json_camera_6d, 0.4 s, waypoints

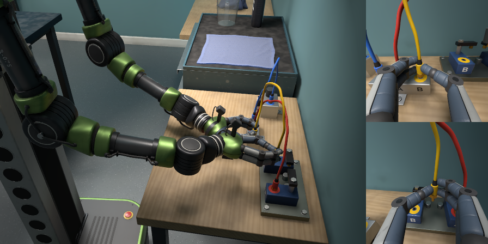R 242 72 835, 99 11 -2, -7 51 -86, 4, tips 0 4 139, 12 26 147, -12 26 147. L 219 36 978, 99 14 -4, -13 69 -71, 4, tips 0 -4 138, 12 -25 147, -12 -25 147. Base. Camera 688, -1 -80 -61
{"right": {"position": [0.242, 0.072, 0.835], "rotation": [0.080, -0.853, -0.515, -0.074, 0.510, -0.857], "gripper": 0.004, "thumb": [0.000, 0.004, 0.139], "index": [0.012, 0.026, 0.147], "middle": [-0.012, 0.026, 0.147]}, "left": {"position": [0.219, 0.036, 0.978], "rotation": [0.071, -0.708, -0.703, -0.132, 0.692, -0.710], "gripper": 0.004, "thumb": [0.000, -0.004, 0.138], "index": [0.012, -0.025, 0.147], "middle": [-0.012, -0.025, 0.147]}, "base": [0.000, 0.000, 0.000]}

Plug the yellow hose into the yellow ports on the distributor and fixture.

{"right": {"position": [0.242, 0.072, 0.835], "rotation": [0.081, -0.853, -0.515, -0.074, 0.510, -0.857], "gripper": 0.000, "thumb": [0.000, 0.028, 0.120], "index": [0.012, -0.009, 0.132], "middle": [-0.012, -0.010, 0.132]}, "left": {"position": [0.218, 0.050, 0.990], "rotation": [0.078, -0.706, -0.703, -0.133, 0.692, -0.710], "gripper": 0.000, "thumb": [0.000, -0.027, 0.120], "index": [0.012, 0.009, 0.132], "middle": [-0.012, 0.009, 0.132]}, "base": [0.000, 0.000, 0.000]}
